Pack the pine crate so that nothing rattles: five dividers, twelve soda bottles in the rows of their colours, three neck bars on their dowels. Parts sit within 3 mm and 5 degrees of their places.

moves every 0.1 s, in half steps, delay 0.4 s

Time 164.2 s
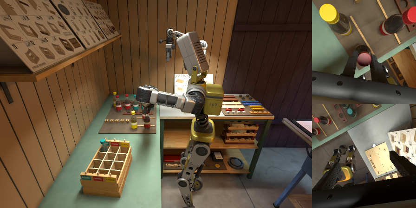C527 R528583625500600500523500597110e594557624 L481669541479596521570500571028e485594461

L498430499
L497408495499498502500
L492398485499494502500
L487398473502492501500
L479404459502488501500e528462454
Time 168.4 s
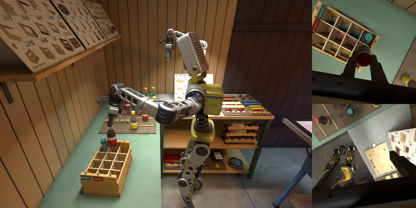C527 R528583625500600500523500597110e594557624 L436639449470595495482500598028e512597412

L502576501
L500564500
L502546501e495506503
L502526501e495496505
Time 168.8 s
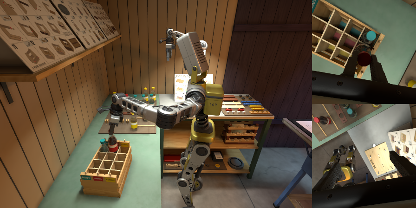C527 R528583625500600500523500597110e594557624 L436653449470595495482500598028e512602411

L502512501e498502501
L500504500e498502501
hold
hold
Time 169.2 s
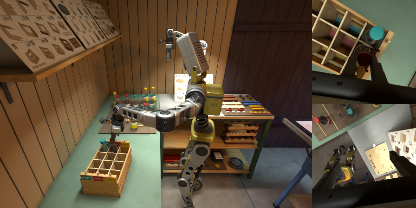C527 R528583625500600500523500597110e594557624 L436666449470595495482500598028e511604411

L500496500
L501494498498500499500
hold
hold
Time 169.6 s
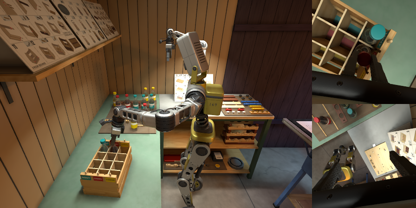C527 R528583625500600500523500597110e594557624 L436667449470595495482499598028e511604411

L502500501
L502504501
hold
hold
L500502500500500500510
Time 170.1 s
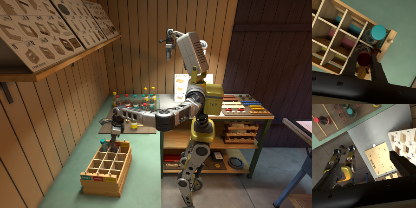C527 R528583625500600500523500597110e594557624 L436667449471595494482500598028e511604411

L500502500500500500509
hold
hold
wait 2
L500486500
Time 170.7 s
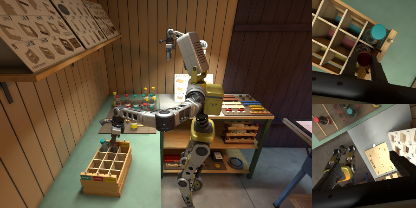C527 R528583625500600500523500597110e594557624 L436667449470595494482500598028e511604411

L500462500
L503444511500502500500
L507440533501508502500
L512454562502516507529
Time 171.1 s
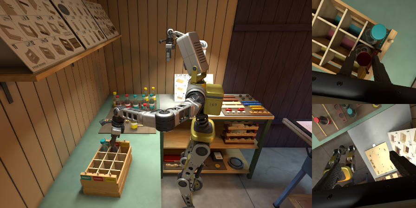C527 R528583625500600500523500597110e594557624 L436665449471595494482500598037e511604411

L517478586502522509500
L520496599502524509500
L519502601502526509500e476484524
L521502602504526509500
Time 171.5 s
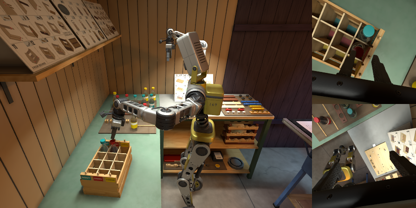C527 R528583625500600500523500597110e594557624 L438654459467594498491499600066e511601412

L521500602504526509500
L521502602504526509500
L521502602504526509500
L522502600501526511500e468484547
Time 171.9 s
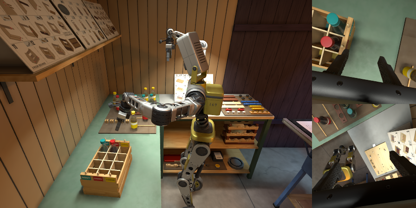C527 R528583625500600500523500597110e594557624 L443654482461592507511497599066e505598417

L523500602501526511500
L523500602504526509500
L521502602504526509500
L522502598504526509500e471492565
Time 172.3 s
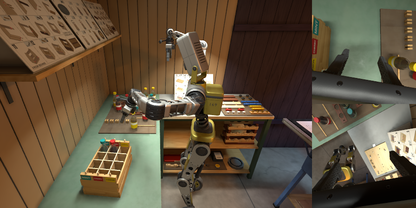C527 R528583625500600500523500597110e594557624 L447655502456589515528498596066e497596427

L521500593504524509500
L518500582502520507500
L514502560503516505500
L509500536503510505500
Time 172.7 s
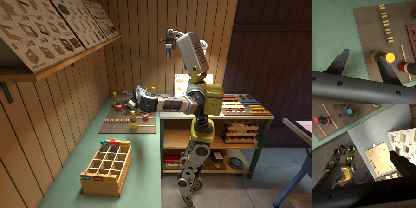C527 R528583625500600500523500597110e594557624 L452655527454585527549499587066e490594441

L504500514
hold
hold
hold
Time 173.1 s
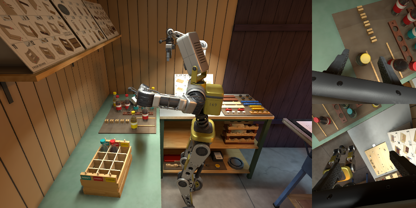C527 R528583625500600500523500597110e594557624 L455655538454582532557500582066e487595450

hold
hold
L499500498
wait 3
L499518504500500500482
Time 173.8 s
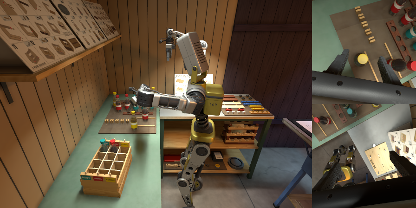C527 R528583625500600500523500597110e594557624 L455655538454582533557500582066e487595450

L498536506
L501546504
L501546502500502500500e493520509
L499538502e495514509
L500528500
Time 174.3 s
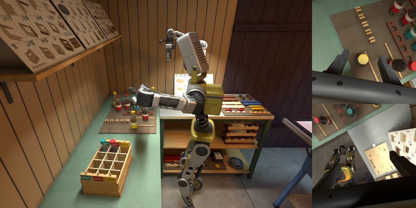C527 R528583625500600500523500597110e594557624 L455658539454582533557500582048e486597451

L500514500
hold
L500500500
hold
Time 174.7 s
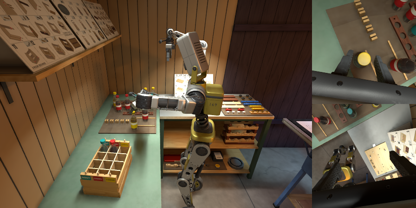C527 R528583625500600500523500597110e594557624 L454667539454582533558500582048e485601452

L500500500500500500460
L500500500500500500460
L500500500500500500470
hold
L501496498
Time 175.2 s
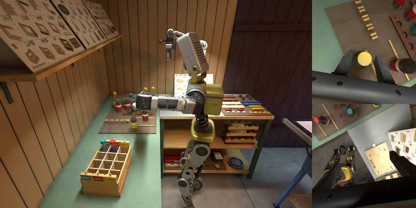C527 R528583625500600500523500597110e594557624 L455668539454582533558500582046e485601452

L501478498
L498452499
L498426499
L497410495499498502500
L493404488499496502500e518450487
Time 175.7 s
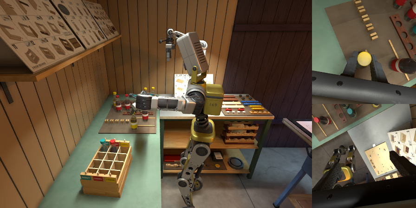C527 R528583625500600500523500597110e594557624 L455668539454583533558500582028e485600452

L488404478502494501500e521456477
L479408463502490501500e523464471
L474416453499488502500
L467428441499486502500
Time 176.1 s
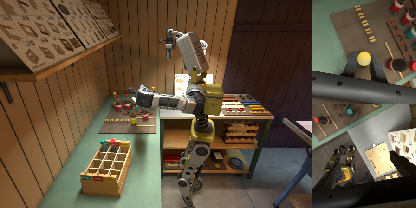C527 R528583625500600500523500597110e594557624 L454651538454583532557501582028e488591449

L461440431502482501500
L456456421502480501500
L455468417500478500500
L455478417500478500500e521500464
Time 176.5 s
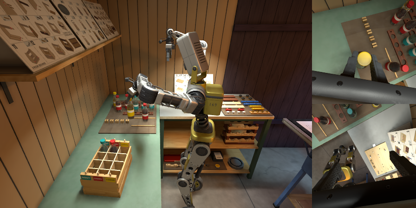C527 R528583625500600500523500597110e594557624 L449632529451583528551501586028e493585442

L457486423499480502500
L468494439499484502500
L479498459500488500500
L490498478
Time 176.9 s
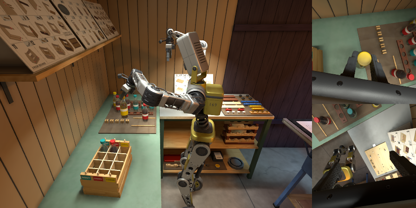C527 R528583625500600500523500597110e594557624 L440623511448583520536500593028e498585433

hold
hold
hold
hold
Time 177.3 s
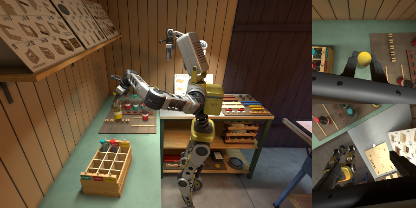C527 R528583625500600500523500597110e594557624 L433622499446583515526500597028e499586430

hold
L501498502
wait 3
B500500504
B500500516
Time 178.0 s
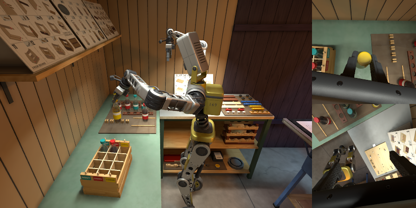C527 R528583625500600500523500597110e594557624 L433622499446583514526500597028e499586430

B500500532
R499500498 L501498496 B500500547
L502498494 B500500558
B500500564
B500500565
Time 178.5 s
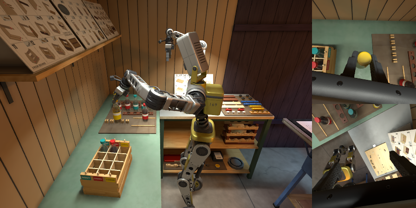C527 R523583622500600500518500598110e589557625 L434622492445583512521500598028e504586426

R500500500 B500500561
B500500552
B500500538
R501500502 B500500522
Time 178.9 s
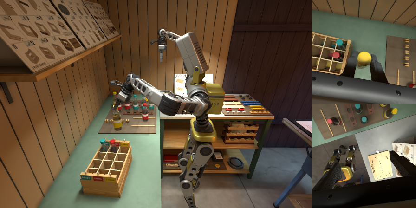C527 R507583611500600500501500600110e569557624 L441622468444583503505500600028e524587412

L499498504
R503500505
L499498504
hold
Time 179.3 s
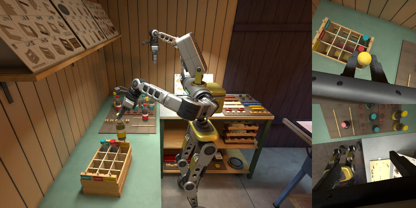C527 R494583598500600500487500599110e556557622 L451622447444583494490500599028e538587406

R501500498
hold
hold
L500524500
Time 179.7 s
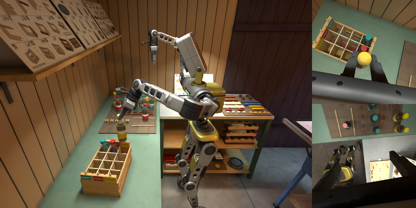C527 R495583599500600500487500599110e556557622 L450622448444583494490500599028e537586407

L501550498
L501568498
L500572500
L502564501
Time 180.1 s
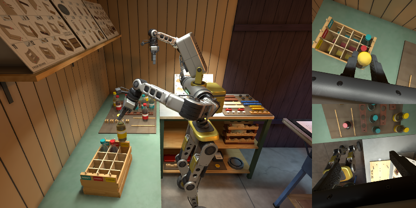C527 R495583599500600500487500599110e556557622 L450623448444583494490500599028e537587406

L502552501
L500554500e497516497
L502564501e494518498
L502574501e492526498
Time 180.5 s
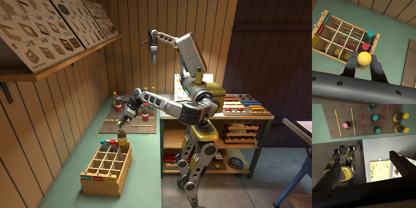C527 R494583599500600500487500599110e556557622 L450638448444583494490500599028e536593404

L502578499e489526501
L502564501500500500500
L502546501
L502528501
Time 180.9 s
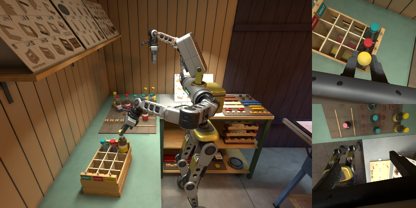C527 R495583599500600500487500599110e556557622 L450652448444583494490500599028e535598404

L500516500
hold
hold
hold
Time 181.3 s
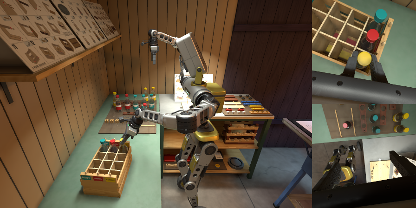C527 R494583599500600500487500599110e556557622 L450666448444583494490500599028e533603404

L500502500500500500510
L500502500500500500509
hold
hold
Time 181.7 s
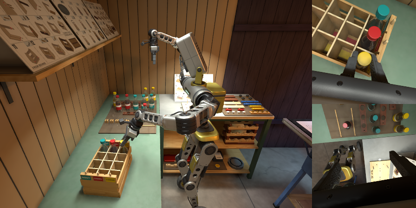C527 R495583599500600500487500599110e556557622 L450667448444582494490500599028e533603404

L500486500
L500460500
L505442512500502500500
L509440536501508502500
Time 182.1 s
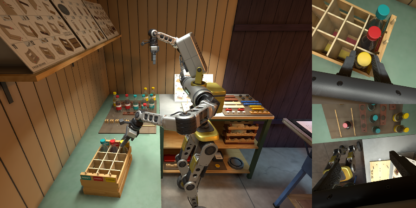C527 R495583599500600500487500599110e556557622 L450667448444583494490500599037e533603404

L511454563501514504529
L515478587501518504500e477482521
L519496601503522505500e472486525
L518502603502522507500e467494530
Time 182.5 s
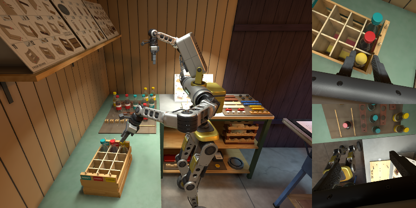C527 R495583599500600500487500599110e556557622 L451656451443582496493500600037e534599404

L520502604502522507500e463496535
L520502605505524505500e462498539
L520502605505524505500e461500543
L520502604502522507500e459502549
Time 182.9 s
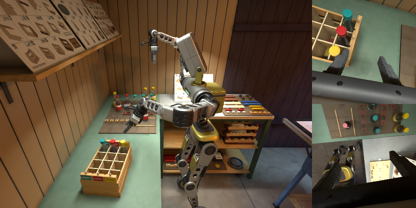C527 R495583599500600500487500599110e556557622 L455653472439579506508499600066e528597410

L520500604502522507500e460502551
L520500604503524505500e464500554
L520500604505524505500e465504559
L520502604504522507500e465506563
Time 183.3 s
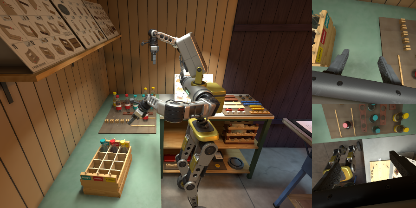C527 R495583599500600500487500599110e556557622 L460654499438576520528497596066e519596420

L522502604502522507500
L522502604502522507500
L523500602504522507500
L521500602504524507500e480508569
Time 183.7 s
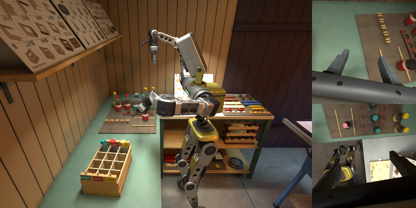C527 R495583599500600500487500599110e556557622 L464654519439573531542497591066e510597433

L521500602502524507500e484506570
L522500604502522507500e487508573
L523502602503522505500e491510574
L522502598503522505500e496510572
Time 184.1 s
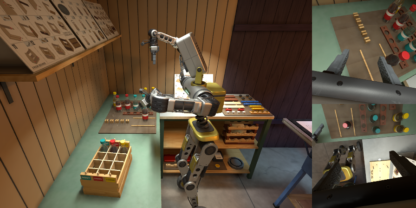C527 R495583599500600500487500599110e556557622 L469654542442569543557498582066e505599449

L518500582503518505500
L514500560503514505500
L509498536503508503500
L502500513
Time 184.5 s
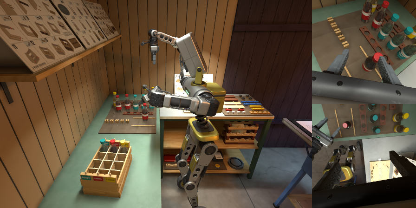C527 R495583599500600500487500599110e556557622 L474655567447565554572500570066e503601465

L499500502
hold
hold
hold
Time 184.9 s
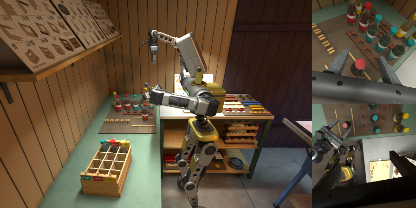C527 R495583599500600500487500599110e556557622 L475655574449564558575500566066e503603472

hold
L501500498
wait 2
L498500499
hold
L500504500500500500482
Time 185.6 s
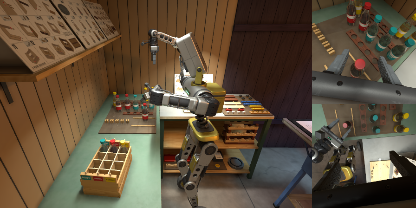C527 R495583599500600500487500599110e556557622 L475655574449564558575500566066e503603472

L498518499
L498534499
L498544499
L499548498e498524506
L501540498e499520504
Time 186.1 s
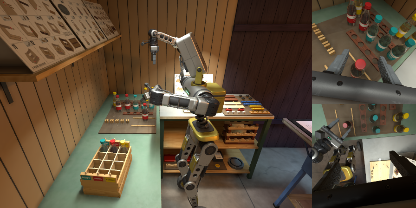C527 R495583599500600500487500599110e556557622 L475656574449564558575500566048e503604472

L500528500
L500514500498502499500
hold
hold
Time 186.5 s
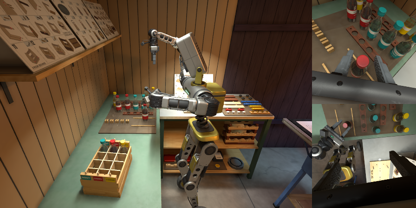C527 R495583599500600500487500599110e556557622 L475665573449564558575500566048e502610472

hold
L500500500500500500460
L500500500500500500460
L500500500500500500464
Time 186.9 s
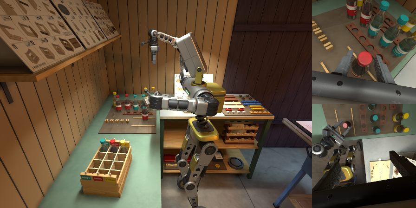C527 R495583599500600500487500599110e556557622 L475668573450564558576500565048e502611472

hold
L500486500
L500460500
L499430498
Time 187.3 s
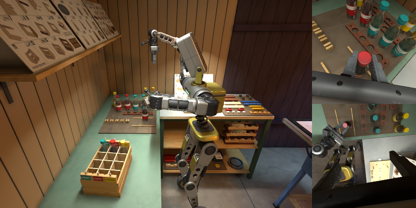C527 R495583599500600500487500599110e556557622 L475668573450564558576500565028e502611472

L498406493501498502500e506440487
L495396482501494502500e510432480
L490396470502492501500e513434470
L484402454502490501500
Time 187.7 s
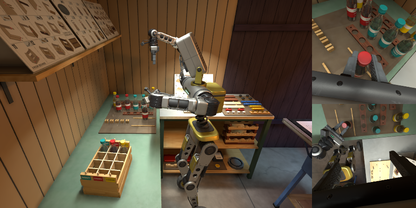C527 R494583599500600500487500599110e556557622 L475660573450565558576500565028e502606471

L479410436502488501500
L473426420500484500500
L469442410499480502500
L468456401501478502500e522474429
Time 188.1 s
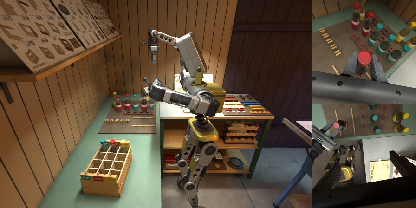C527 R495583599500600500487500599110e556557622 L473637566447564555572500570028e505592465

L466468395502476501500e523482426
L464478392500476500500e525492428
L464488392500476500500e526498430
L465494390500476500500e528502431
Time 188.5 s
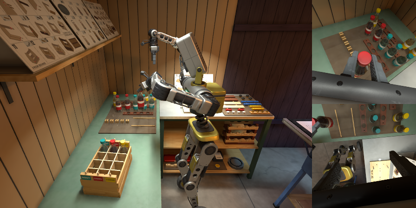C527 R494583599500600500487500599110e556557622 L467624547439564547561500579028e509584450

L467498391500476500500e529506433
L467500391500476500500e530510438
L467500391500476500500e533510441
L469500391500476500500e534512445
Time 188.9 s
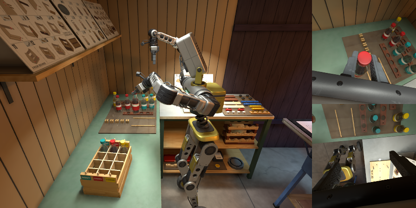C527 R494583599500600500487500599110e556557622 L459621523432564535546500589028e515584434

L469498391499476502500e533514449
L467500391499476502500e534512454
L467500391500476500500e532512459
L469498391500476500500e531514463
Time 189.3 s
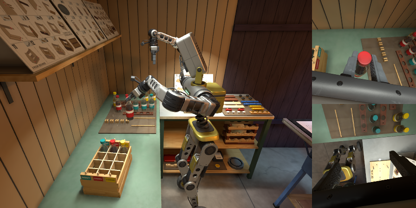C527 R494583599500600500487500599110e556557622 L452621498427564522529500596028e522586421

L471500392500476500500e528516468
L469500391500478500500e527514472
L469498391500478500500e523510477
L470496394500476500500e520510481
